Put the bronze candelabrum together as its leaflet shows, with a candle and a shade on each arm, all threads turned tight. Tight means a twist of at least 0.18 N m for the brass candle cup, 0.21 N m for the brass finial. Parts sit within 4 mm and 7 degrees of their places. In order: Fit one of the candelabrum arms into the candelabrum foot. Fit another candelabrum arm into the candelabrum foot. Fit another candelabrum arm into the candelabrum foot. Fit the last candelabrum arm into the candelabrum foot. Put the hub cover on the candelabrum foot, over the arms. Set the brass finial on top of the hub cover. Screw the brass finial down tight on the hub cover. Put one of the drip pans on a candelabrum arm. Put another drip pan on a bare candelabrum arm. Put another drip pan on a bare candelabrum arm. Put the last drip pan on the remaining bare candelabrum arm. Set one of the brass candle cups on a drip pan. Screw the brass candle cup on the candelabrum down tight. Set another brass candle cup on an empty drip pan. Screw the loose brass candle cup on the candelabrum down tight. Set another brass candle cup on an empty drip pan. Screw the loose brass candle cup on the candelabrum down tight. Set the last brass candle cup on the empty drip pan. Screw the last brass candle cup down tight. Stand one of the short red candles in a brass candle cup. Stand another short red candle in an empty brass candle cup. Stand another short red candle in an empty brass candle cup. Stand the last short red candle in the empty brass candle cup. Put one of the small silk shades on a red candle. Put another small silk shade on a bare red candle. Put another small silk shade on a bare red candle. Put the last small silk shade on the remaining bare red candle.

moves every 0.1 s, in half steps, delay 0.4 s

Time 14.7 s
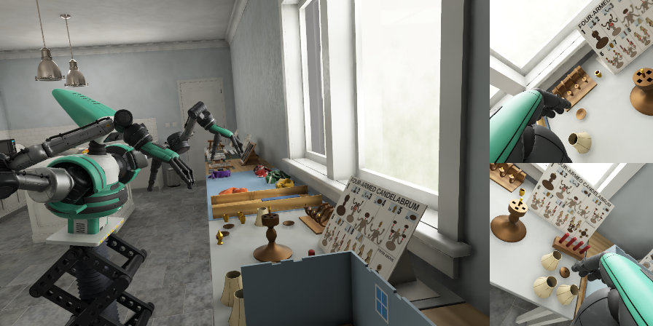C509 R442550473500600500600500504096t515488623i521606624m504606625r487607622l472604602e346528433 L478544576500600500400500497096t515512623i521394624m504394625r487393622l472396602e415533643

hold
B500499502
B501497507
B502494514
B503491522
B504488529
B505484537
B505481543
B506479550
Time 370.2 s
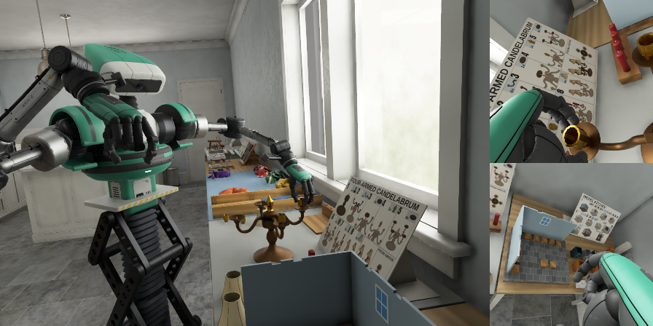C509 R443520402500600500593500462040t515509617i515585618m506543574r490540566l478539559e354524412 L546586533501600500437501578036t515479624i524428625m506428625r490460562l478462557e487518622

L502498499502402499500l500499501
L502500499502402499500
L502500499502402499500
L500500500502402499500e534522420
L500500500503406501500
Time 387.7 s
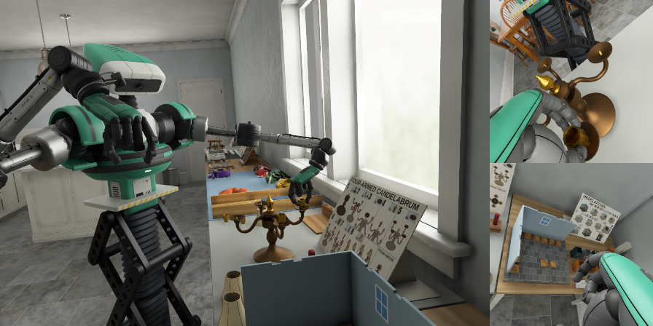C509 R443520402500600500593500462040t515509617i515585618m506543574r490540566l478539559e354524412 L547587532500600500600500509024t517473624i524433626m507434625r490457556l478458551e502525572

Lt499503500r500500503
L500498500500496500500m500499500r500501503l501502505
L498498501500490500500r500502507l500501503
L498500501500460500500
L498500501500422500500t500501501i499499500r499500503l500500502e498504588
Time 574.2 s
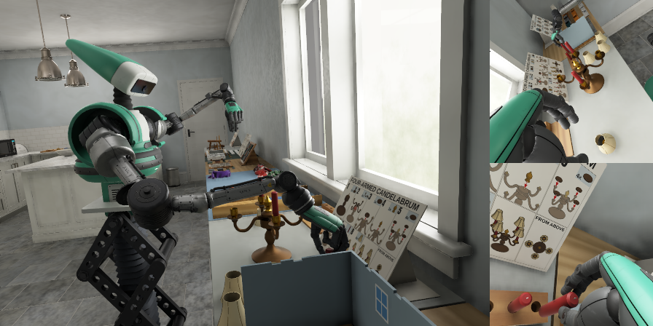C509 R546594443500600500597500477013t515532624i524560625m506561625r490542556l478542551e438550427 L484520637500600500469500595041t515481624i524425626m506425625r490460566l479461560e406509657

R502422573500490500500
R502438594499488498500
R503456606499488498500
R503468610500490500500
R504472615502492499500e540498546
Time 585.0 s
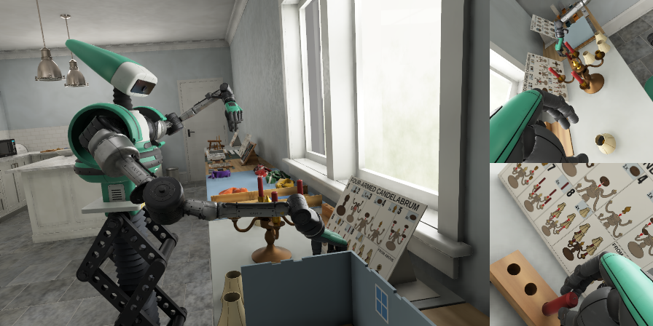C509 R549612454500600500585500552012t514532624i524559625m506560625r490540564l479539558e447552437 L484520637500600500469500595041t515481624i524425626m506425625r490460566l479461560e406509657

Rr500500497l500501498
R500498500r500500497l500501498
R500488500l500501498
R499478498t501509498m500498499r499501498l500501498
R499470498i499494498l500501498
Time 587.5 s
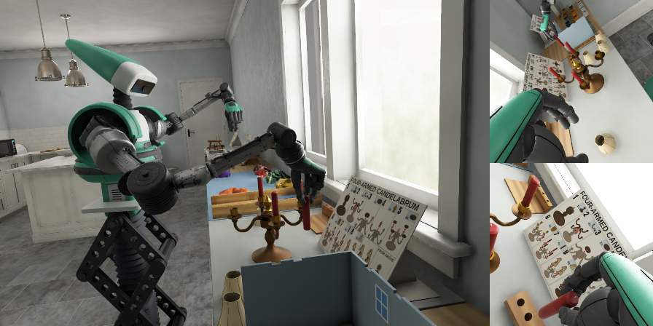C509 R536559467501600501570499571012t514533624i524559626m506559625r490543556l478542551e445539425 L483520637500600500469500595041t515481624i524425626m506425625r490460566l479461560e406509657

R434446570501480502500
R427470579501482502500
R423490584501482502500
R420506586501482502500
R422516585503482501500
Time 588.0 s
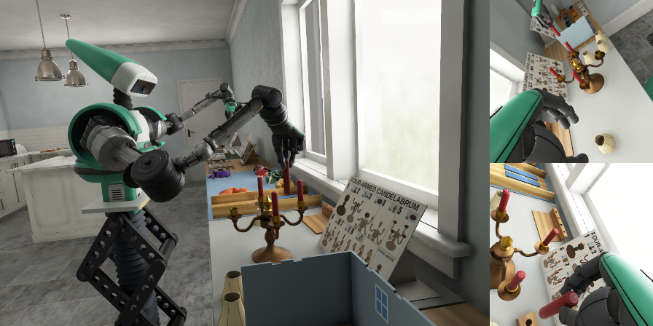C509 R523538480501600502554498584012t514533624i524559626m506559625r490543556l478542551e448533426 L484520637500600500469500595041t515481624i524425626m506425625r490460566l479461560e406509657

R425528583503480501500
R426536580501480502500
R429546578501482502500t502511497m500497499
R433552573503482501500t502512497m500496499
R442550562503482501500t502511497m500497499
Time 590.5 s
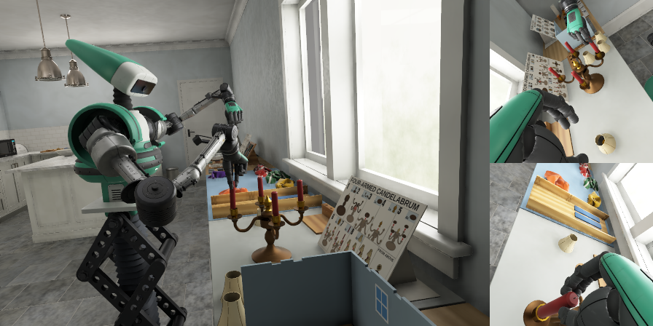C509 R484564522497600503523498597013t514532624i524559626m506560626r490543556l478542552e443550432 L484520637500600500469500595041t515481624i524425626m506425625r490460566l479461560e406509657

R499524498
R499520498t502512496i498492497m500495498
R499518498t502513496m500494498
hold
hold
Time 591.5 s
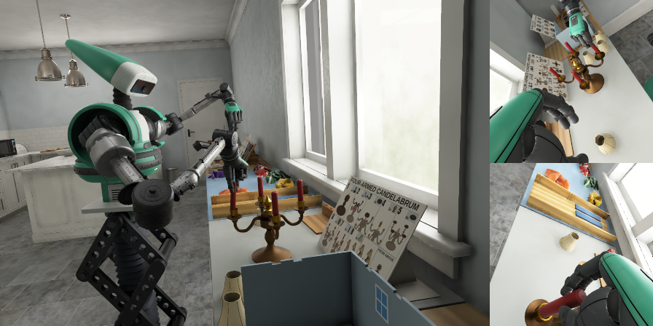C509 R484567523497600503523498597012t515533624i524559625m507561625r490543556l478542551e441551431 L483520637500600500469500595041t515481624i524425626m506425625r490460566l479461560e406509657

R500480500
R500480500
R500482500t501509498i499494499
R500484500
R500486500
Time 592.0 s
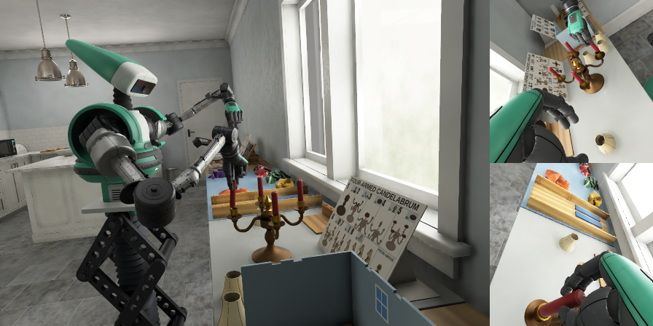C509 R484564522497600503523498597012t515532624i524558625m506560625r490543556l478542551e443550431 L483520637500600500469500595041t515481624i524425626m506425625r490460566l479461560e406509657

hold
hold
hold
R497506499502500496500
R496510498506500494500
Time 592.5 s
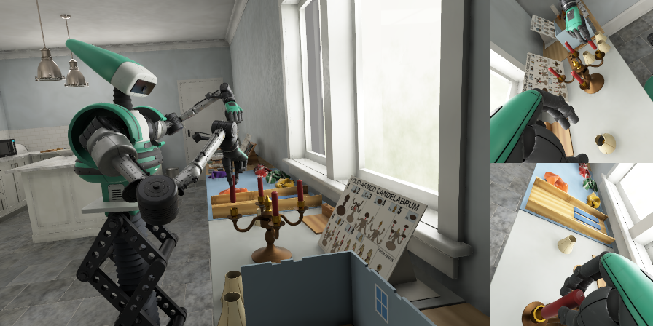C509 R484560522497600503523498597012t515532624i524558626m506560625r490543556l478542551e444549432 L484520637500600500469500595041t515481624i524425626m506425625r490460566l479461560e406509657

R495514496507500493500t501508498i499495498
R496514498507500493500m500497499
R494514499506500494500
R497514499
R499514498502500499500
R500514500t500509497
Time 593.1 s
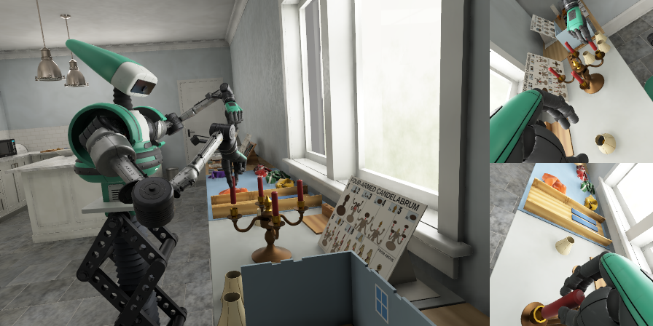C509 R483563522501600507523493597012t515532624i524558626m506560625r490543556l478542551e440551429 L484520637500600500469500595041t515481624i524425626m506425625r490460566l479461560e406509657

R500508500
hold
Rm500496498
hold
hold
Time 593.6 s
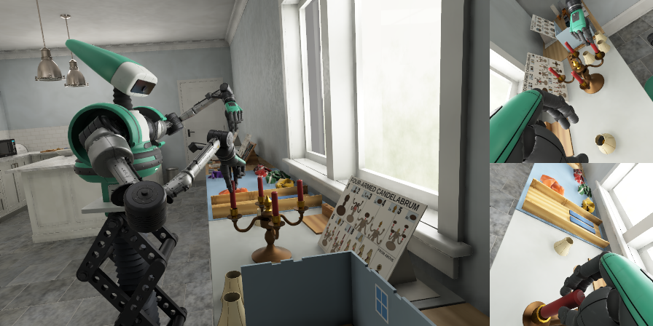C509 R483566522503600509523491597012t514532624i524558626m506561625r490543556l478542551e438552428 L484520637500600500469500595041t515481624i524425626m506425625r490460566l479461560e406509657

R500500500498500501500
R501502502497500502500
R501504502
R501506502
R500506500
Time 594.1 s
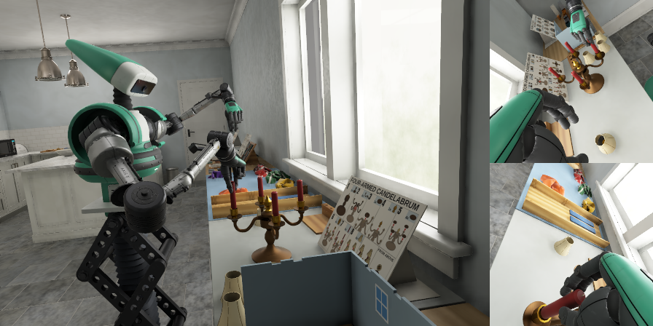C509 R483566522503600509523491597012t514532624i524558625m506561625r490543556l478542551e438552428 L483520637500600500469500595041t515481624i524425626m506425625r490460566l479461560e406509657

R498506501
hold
hold
hold
R502502499
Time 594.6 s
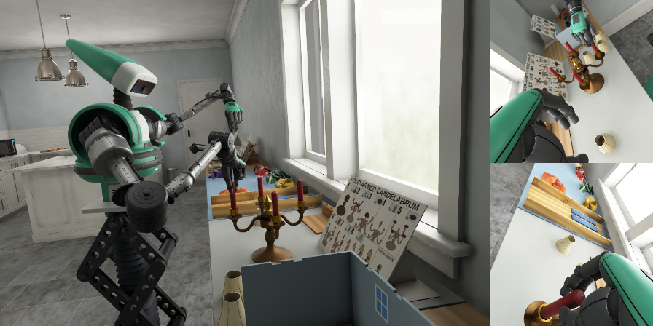C509 R483568522502600507523492597012t514532624i524558625m506561625r490543556l478542551e438552429 L484520637500600500469500595041t515481624i524425626m506425625r490460566l479461560e406509657

R502508499498500501500
R501514497
R499516498
R500516500
R498512501
R498506501
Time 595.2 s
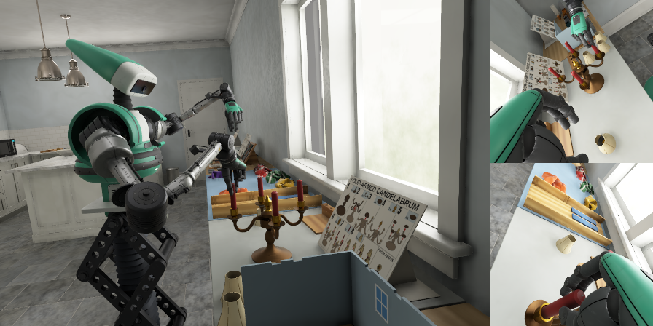C509 R483569522502600507523493597012t514532624i524558625m506561625r490543556l478542551e438553429 L483520637500600500469500595041t515481624i524425626m506425625r490460566l479461560e406509657

R500502500
hold
hold
Rt501508498i499496499m500497499
Rt500503500i500499500m500499500
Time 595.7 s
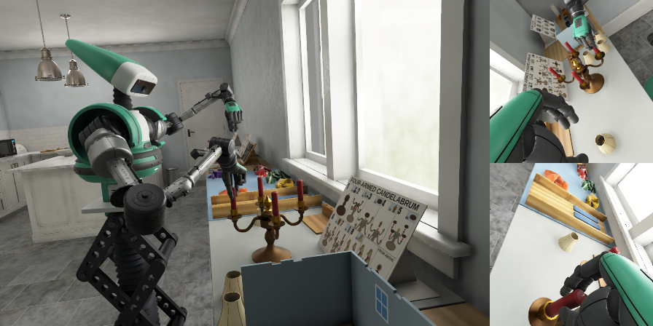C509 R483572522502600507523493597012t514532624i524558625m506560625r490543556l478542551e437553429 L483520637500600500469500595041t515481624i524425626m506425625r490460566l479461560e406509657

Rt500499500i500501500m500501500
Rt500499500i500501500m500501500
Rt500498500i500502500m500502500
Rt500498500i500503500m500503500
Rt500494500i500507500m500506500r500499501l500499501
Rt501492500i500511500m500508500r500499504l501497503
Rt501495500l500498505
Rr500499507
Rt500499500l500500502
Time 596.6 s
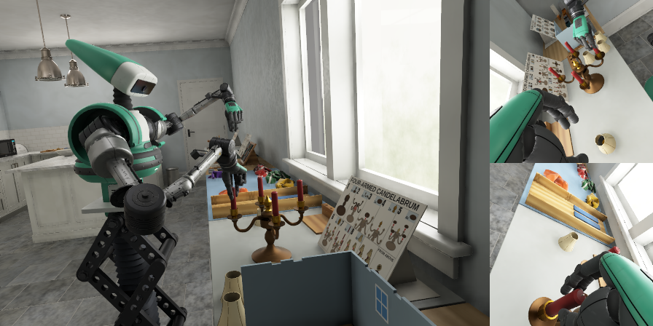C509 R483572522502600507523493597021t514528624i524563626m506565625r490542556l478541551e437553429 L484520637500600500469500595041t515481624i524425626m506425625r490460566l479461560e406509657

Rr500499504l501500502
R500496500r500500502 L500502500t500501500
R500484500l500500502 L504516495500496500500
R500468500r500500501l500500502 L512536490500492500500t500502500i500499500m500499500
R499458498 L521560484500490500500t500501500
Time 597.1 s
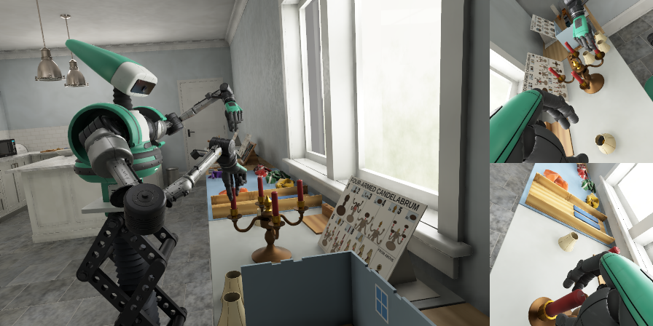C509 R483572522502600507523493597034t515522624i524572626m506571625r490540565l479539556e437553429 L484520637500600500469500595041t515481624i524425626m506425625r490460566l479461560e406509657

R500456500 L525578479500488500500t500502500i500498500m500498500
R500456500 L530592476500484500500
R500454500 L533598474502482499500t500502500i500498500m500498500
R503456493 L535602473501482497500
R503460486 L535602473499484498500t500502500i500498500m500498500
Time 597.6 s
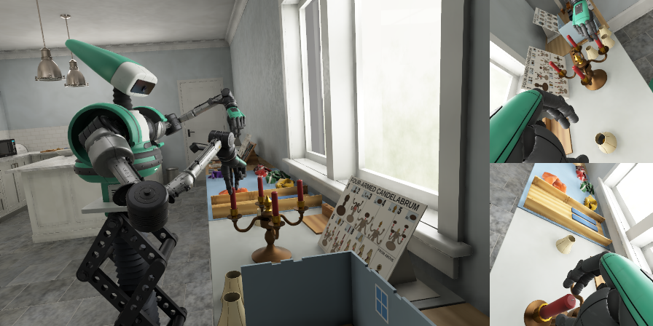C509 R483565522502600507523493597034t515522624i524572626m506571625r490540566l479539559e440551429 L487531634499600500463500593044t515483624i524424626m506423625r490460566l479461560e404510657

R506466477500508500500 L533602471499484498500
R507472467498518501500 L533602471500482500500t500502500i500498500m500498500
R511472452498526501500 L535602473502482499500
R516468437498530501500 L535602473501482497500t500502500i500498500m500498500e526516495
R518464426498534501500 L535602473501482497500
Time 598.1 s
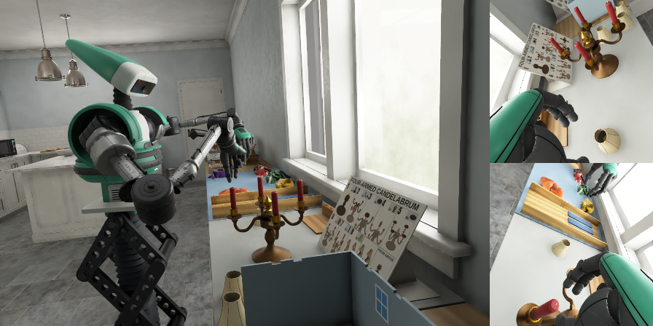C509 R484554520502600507525493597034t515522624i524572626m506571625r490540566l479539559e443547429 L496558628499600500449500586049t515485624i524421626m506421625r490460566l479461560e404513657

R518460419498536501500 L535600473501482497500t501502500i500498500m500498500
R519460416498538501500 L532602472500484500500
R521460415498538501500 L533594474500484500500t500502500i500498500m500498500
R522460416497538502500 L529580479501484497500m500499500
R522458416497538502500 L522564483501486497500t500501500
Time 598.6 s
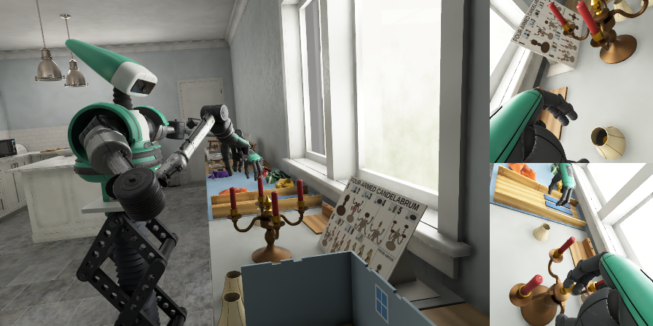C509 R488545503503600505550495586034t515522624i524572626m506571625r490540566l479539559e436541419 L505584620500600500436500577054t515488624i524419626m506418625r490460566l479461560e412519655

R522458416497538502500 L514552488
R519458416498536501500 L509544492500496500500
R519458416498536501500 L504538495
R521460415498538501500 L502528499
R522460416497538502500 L500516500
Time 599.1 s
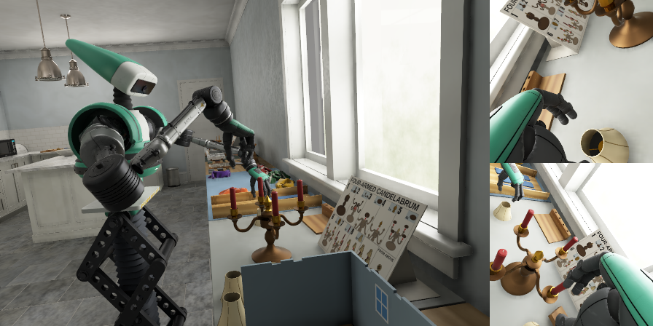C509 R494535481502600502577497564034t515522624i524572626m506571625r490540566l479539559e427531410 L512604615500600500428500569058t515489624i524417626m506417625r490460566l479461560e420527652

R519460420498536504500 L501506502
R517464431499532503500
R515472442498526501500
R510482460497518499500
R505490478498510501500
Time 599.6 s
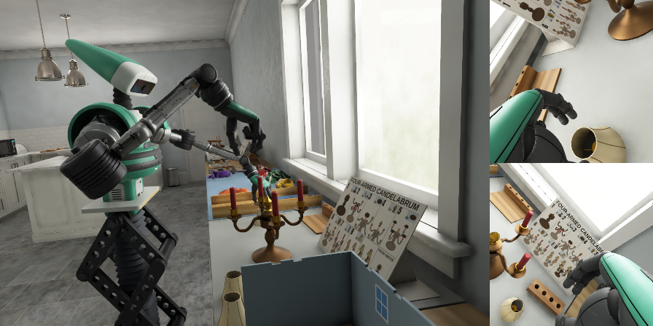C509 R499524459501600501593499536034t515522624i524572626m506571625r490540566l479539559e422523406 L512611615500600500427500568058t515489624i524417626m506417625r490460566l479461560e421530650

R502494492
R501498497
hold
hold
L500514500
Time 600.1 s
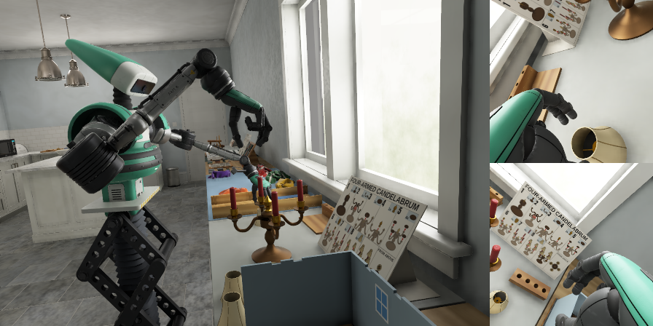C509 R502520450500600500598500522034t515522624i524572626m506571625r490540566l479539559e422521405 L513610615500600500427500568058t515489624i524417626m506417625r490460566l479461560e422530650

L500530500
L502538499
L502532499
L501526502
L500520500
L498512501
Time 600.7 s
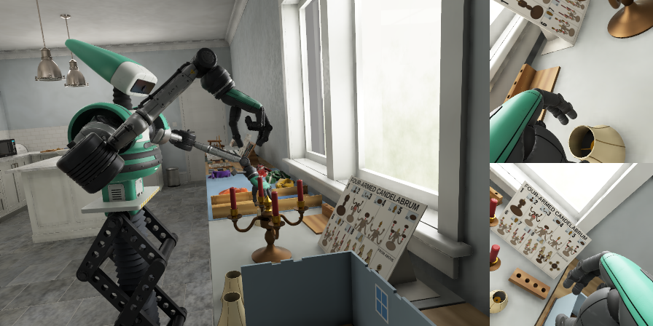C509 R502520450500600500598500522034t515522624i524572626m506571625r490540566l479539559e421521405 L513614615500600500427500568058t515489624i524417626m506417625r490460566l479461560e423532649

hold
hold
Lt500497500i500503500m500503500
Lt500491500i500508500m500508500
Lt500488500i500512500m500512500
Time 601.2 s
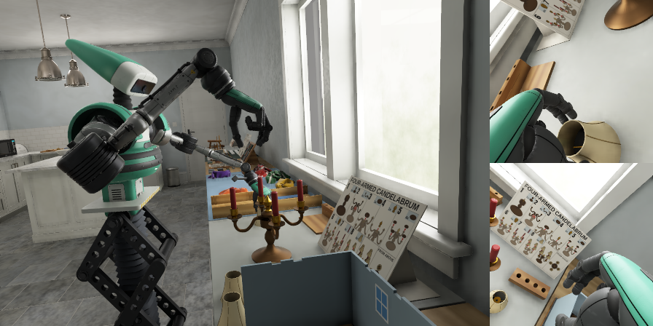C509 R502520450500600500598500522034t515522624i524572626m506571625r490540566l479539559e421521405 L513620615500600500427500568058t515489624i524417626m506417625r490460566l479461560e424534648

Lt500499500i500501500m500501500
Lt500496499i499501499m500500499r500500499l500499498
Lt501494499r500500497l500500497
Li500503499m500503499
Lt500495500r500500497l500500497
Lr500500497
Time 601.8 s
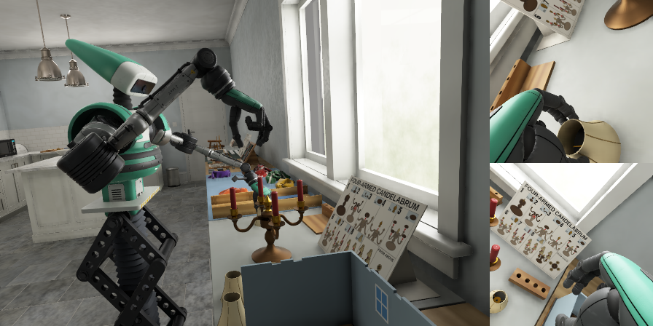C509 R502520450500600500598500522034t515522624i524572626m506571625r490540566l479539559e421521405 L513620615500600500427500568047t515485625i524423626m506423626r490460566l479461560e424534648

Ll500499498
Li499503500r500499498l500499498
L500496500
L500482500
L500466500r499499499
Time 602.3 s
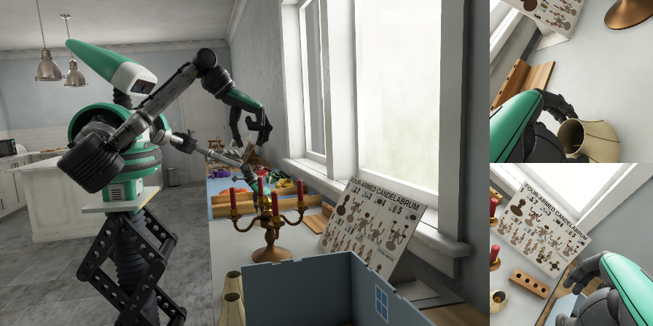C509 R502520450500600500598500522034t515522624i524572626m506571625r490540566l479539559e421521405 L513620615500600500427500568045t515483624i524423625m506423625r491460561l479461555e424534648

L501456497
L498454494e495474511
L499452491
L500450486
L499438477
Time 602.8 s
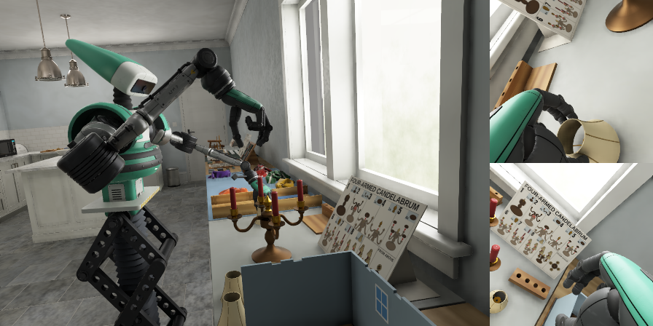C509 R502520450500600500598500522034t515522624i524572626m506571625r490540566l479539559e421521405 L513615615500600500427500568045t515483625i524423625m506423625r490459559l478460554e422532649

L499420469
L499404465
L498396461
L498394456
L498396453
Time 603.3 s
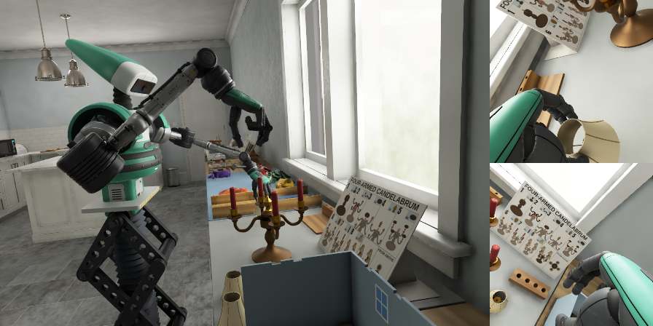C509 R502520450500600500598500522034t515522624i524572626m506571625r490540566l479539559e421521405 L513601611500600500427500568045t515483625i524423625m506423625r490459559l478460554e420525652

L498400449499502503500
L498402442e524476494
L498408432e529478490
L497412426
L495416420
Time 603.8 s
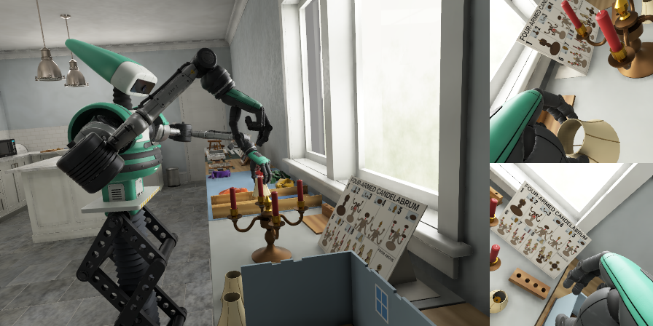C509 R502520450500600500598500522034t515522624i524572626m506571625r490540566l479539559e421521405 L512575600500600500427500568045t515483625i524423625m506423625r490459559l478460554e420520653

L496422417
L497424416
L497424416499500503500
L496428421
L497436430
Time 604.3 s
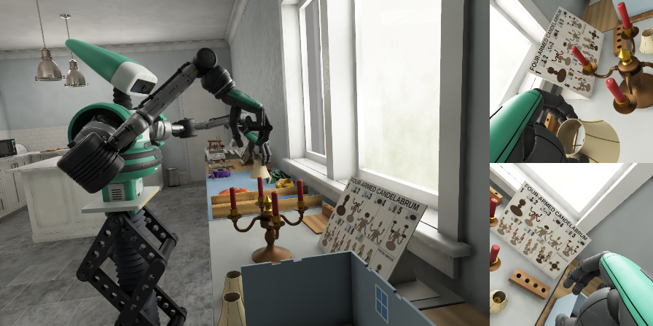C509 R502520450500600500598500522034t515522624i524572626m506571625r490540566l479539559e421521405 L511551582499600500427499569045t515483625i524423625m506423625r490459559l478460554e430515649

L497458445e537478469
L497482459e521484481
L497506478
L499518491
L500516500
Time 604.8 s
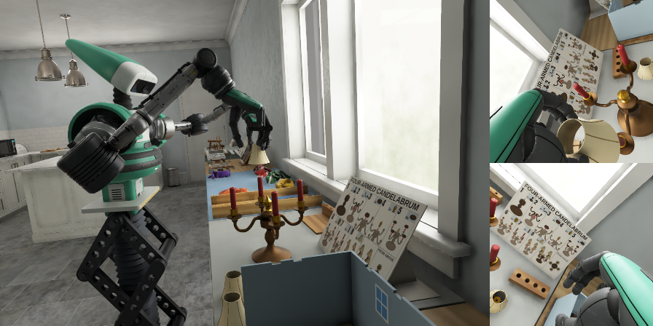C509 R502520450500600500598500522034t515522624i524572626m506571625r490540566l479539559e421521405 L511534562498600500427498569045t515483625i524423625m506423625r490459559l478460554e443510639

L499508503
hold
hold
L500510500
L500522500
